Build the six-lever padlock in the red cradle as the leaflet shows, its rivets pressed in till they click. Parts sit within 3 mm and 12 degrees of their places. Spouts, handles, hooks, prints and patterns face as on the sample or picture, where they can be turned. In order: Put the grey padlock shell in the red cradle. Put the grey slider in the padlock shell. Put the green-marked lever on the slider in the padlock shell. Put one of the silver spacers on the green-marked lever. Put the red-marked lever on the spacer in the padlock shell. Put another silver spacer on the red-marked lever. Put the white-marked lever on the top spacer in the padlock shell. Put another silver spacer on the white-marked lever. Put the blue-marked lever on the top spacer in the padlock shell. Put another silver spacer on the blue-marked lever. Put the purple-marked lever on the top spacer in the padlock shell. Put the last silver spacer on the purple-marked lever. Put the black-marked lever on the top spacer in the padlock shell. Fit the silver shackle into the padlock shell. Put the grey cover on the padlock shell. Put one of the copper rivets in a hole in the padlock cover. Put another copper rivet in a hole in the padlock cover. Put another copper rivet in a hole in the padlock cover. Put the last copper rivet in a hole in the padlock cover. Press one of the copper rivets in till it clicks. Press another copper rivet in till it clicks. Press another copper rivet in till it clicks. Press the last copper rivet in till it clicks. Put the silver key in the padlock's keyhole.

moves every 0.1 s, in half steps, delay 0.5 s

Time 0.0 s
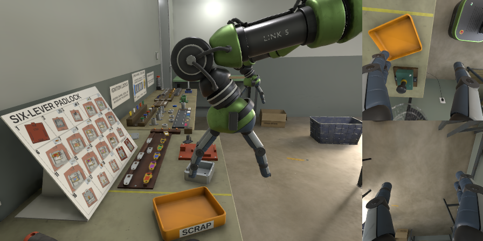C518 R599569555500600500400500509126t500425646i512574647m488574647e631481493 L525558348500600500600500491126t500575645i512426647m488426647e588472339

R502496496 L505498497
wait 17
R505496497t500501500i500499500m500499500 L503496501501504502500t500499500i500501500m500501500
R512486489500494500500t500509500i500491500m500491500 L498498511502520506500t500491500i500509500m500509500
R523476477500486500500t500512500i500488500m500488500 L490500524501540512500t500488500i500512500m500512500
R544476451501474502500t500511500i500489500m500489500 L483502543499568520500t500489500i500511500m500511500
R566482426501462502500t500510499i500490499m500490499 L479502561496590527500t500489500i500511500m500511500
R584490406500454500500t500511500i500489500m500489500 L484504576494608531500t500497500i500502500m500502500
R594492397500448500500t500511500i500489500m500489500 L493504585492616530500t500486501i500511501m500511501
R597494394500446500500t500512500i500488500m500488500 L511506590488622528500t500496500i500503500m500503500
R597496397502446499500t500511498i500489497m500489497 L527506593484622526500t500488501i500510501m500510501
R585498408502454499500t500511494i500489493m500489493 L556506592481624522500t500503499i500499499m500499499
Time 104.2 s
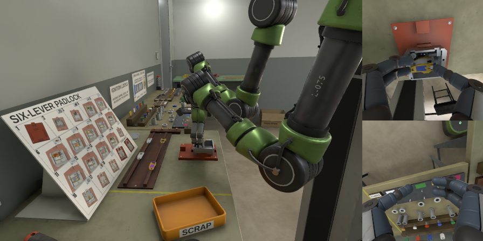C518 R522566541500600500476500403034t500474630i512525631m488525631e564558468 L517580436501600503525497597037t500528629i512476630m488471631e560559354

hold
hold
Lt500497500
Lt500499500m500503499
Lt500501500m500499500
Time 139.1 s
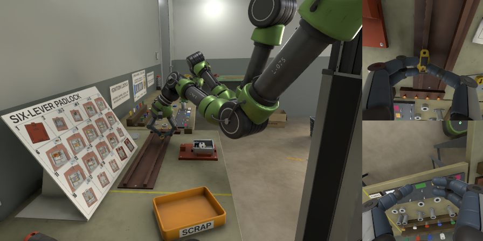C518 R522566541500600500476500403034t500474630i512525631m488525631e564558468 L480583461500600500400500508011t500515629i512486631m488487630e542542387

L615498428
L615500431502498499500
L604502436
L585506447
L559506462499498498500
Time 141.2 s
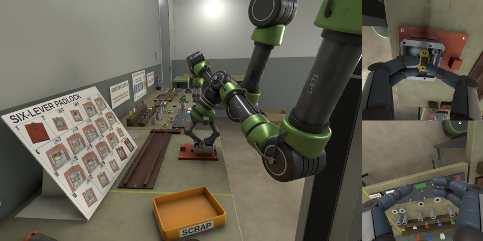C518 R522566541500600500476500403034t500474630i512525631m488525631e564558468 L519583438500600500400500505011t500515629i512486630m488487630e564558361

Lt500499500i500501500m500501500
Lt500501500i500499500m500499500
Lt500503500i500497500m500497500
Lt500504500i500496500m500496500
Lm500495500
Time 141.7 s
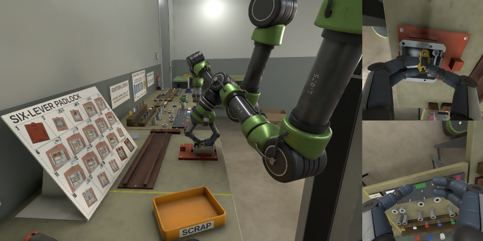C518 R522566541500600500476500403034t500474630i512525631m488525631e564558468 L520584438500600500400500505011t500515629i512486630m488487631e564558360

Lm500497500
Lt500501500
hold
Lt500501500
hold
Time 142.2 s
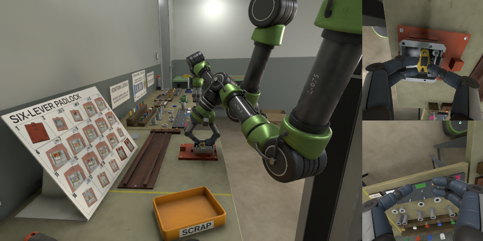C518 R522566541500600500476500403034t500474630i512525631m488525631e564558468 L520584438500600500400500505017t500518629i512483631m488484631e564558360

hold
L502488499
L498476494500498500500t500497499i500502499m500502499
L484472472500496500500t500498500i500502500m500502500
L464474447500492500500t500499499
L442484419499490498500t500499500
L424492397499486498500t500498500i500501500m500501500
L416496385499486498500t500501501
L413498380499484498500t500500501
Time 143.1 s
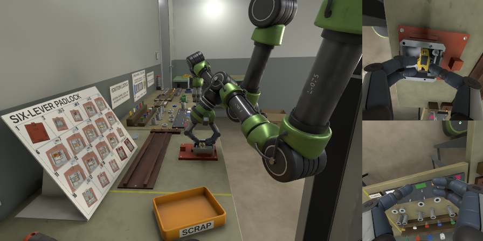C518 R522566541500600500476500403034t500474630i512525631m488525631e564558468 L519583438500600500400500505020t500519629i512482630m488482631e564558360

L413498378499486498500
L413500378499486498500
L415500376500486500500
L417500375500486500500
L420498373500486500500
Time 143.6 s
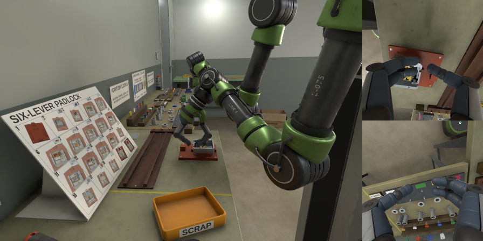C518 R522566541500600500476500403034t500474630i512525631m488525631e564558468 L508580423501600500400501498015t500517629i512484630m488484630e563559354

L422498372500486500500
L423498371500488500500
L427500368499488498500
L428500367499488498500
L432500365499486498500
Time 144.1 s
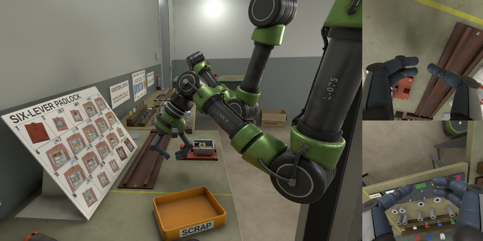C518 R522566541500600500476500403034t500474630i512525631m488525631e564558468 L491580400503600501401503489016t500517630i512484630m488484630e563560347

L433498364500486500500
L436498362500486500500
L438498363500488500500
L438498363500488500500
L433498367499486498500
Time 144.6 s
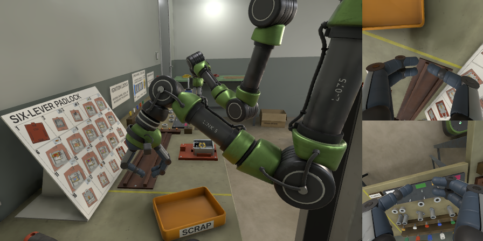C518 R522566541500600500476500403034t500474630i512525631m488525631e564558469 L476580375504600501402505480016t500517630i512484630m488484630e561560344

L428500367499486498500
L422498372499486498500
L415498376500486500500
L408498384502484499500
L400498389502484499500
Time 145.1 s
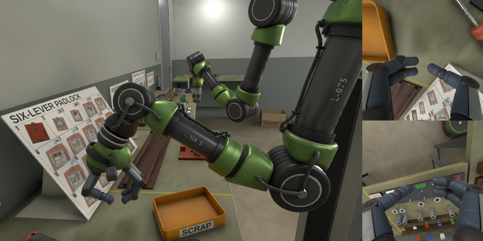C518 R522566541500600500476500403034t500474630i512525631m488525631e564558469 L463579349505600502404506472016t500517630i512484630m488484630e554559342

L390498401501484497500
L383498408499484498500
L377498417500482500500
L375498421500482500500
L373500425500482500500
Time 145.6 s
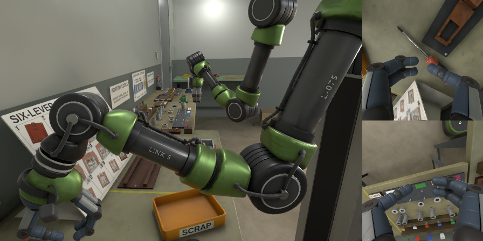C518 R522566541500600500476500403034t500474630i512525631m488525631e564558468 L447580324507600503407507463016t500517630i512484630m488484630e539555337

L378506428500482500500
L408522447500486500500
L441536468500490500500
L475534485
L492522496
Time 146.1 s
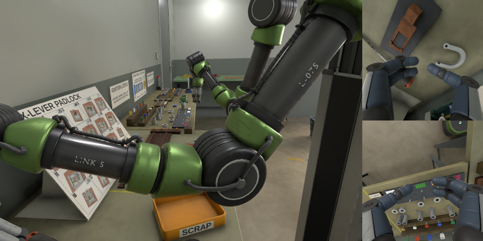C518 R522566541500600500476500403034t500474630i512525631m488525631e564558468 L424580306508600505413510453016t500517630i512484630m488484630e517543329

hold
hold
hold
hold
hold
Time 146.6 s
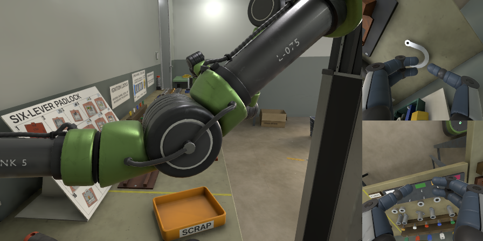C518 R522566541500600500476500403034t500474630i512525631m488525631e564558468 L407584296510599506417512445016t500517630i512484630m488484630e501527323

hold
hold
L501498502
hold
hold
hold
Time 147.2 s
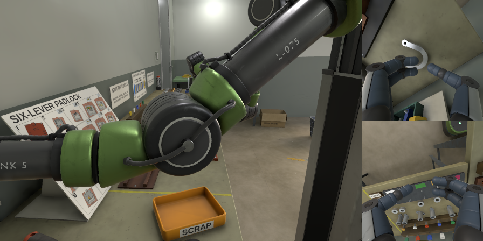C518 R522566541500600500476500403034t500474630i512525631m488525631e564558468 L407586296509599506417511445016t500517630i512484630m488484630e501527323

hold
L505510497500492500500
L507522495500484500500
L507530495
L505528497
L504522499
L504514499
L503508501
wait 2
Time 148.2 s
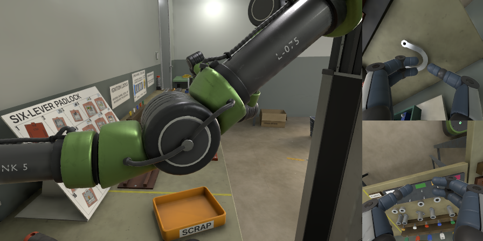C518 R522566541500600500476500403034t500474630i512525631m488525631e564558468 L407588296509599507421511440016t500517630i512484630m488484630e500526323

hold
Lt500496500i500504500m500504500
Lt500495500i500505500m500505500
Lt500495500
Lt500499499i500501499m500501499
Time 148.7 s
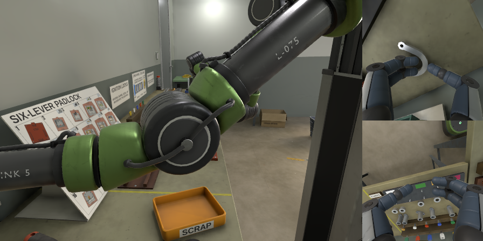C518 R522566541500600500476500403034t500474630i512525631m488525631e564558468 L407591296508599507421511439016t500517630i512484630m488484630e500526323

Lt500496497i500503498m500503498
Lt500493494i500505496m500505496
L502498499t500492495i500506497m500506497
L502494499i500507496m500507496
L503488498i500506497
L503478501
L504472499m500506497
L503474501
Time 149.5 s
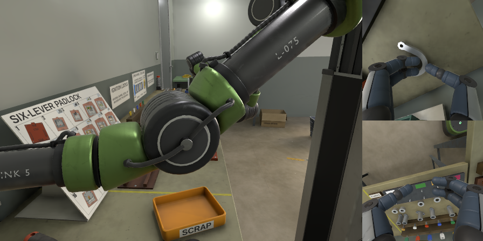C518 R522566541500600500476500403034t500474630i512525631m488525631e564558468 L407591296508599507421511439008t500512627i512487631m488487631e500526323

hold
hold
hold
hold
hold
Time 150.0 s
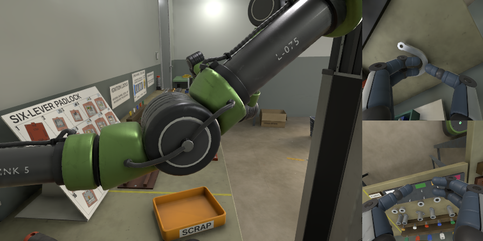C518 R522566541500600500476500403034t500474630i512525631m488525631e564558468 L407589296508599507421511439008t500513628i512487631m488487631e501527323

L504474499
L512454504
L544446521499502503500
L580452539499506503500
L613470556498508501500
L629482564500510500500
